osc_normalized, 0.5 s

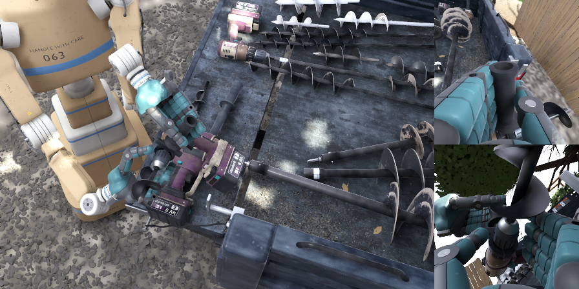R 642 107 300, 11 82 57, 76 30 -58, 65, tips 0 -47 180, 43 44 184, 14 44 184, -14 44 184, -43 44 184. L 642 199 411, 87 27 -42, 43 -84 34, 21, tips 0 23 194, 43 -24 197, 14 -24 197, -14 -24 197, -43 -24 197. Camera 1325 -66 1581, -44 25 -86, 45 89 2

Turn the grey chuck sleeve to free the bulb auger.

[0.000, 0.000, 0.000, 0.000, 0.000, 0.000, 0.40, 0.000, 0.050, 0.002, 0.000, -0.053, 0.001, 0.000, -0.053, 0.001, 0.000, -0.053, 0.001, 0.000, -0.053, 0.001, 0.000, 0.000, 0.000, 0.000, 0.000, 0.000, 0.91, 0.000, 0.003, 0.006, 0.000, 0.000, 0.000, 0.000, 0.000, 0.000, 0.000, 0.000, 0.000, 0.000, 0.000, 0.000]
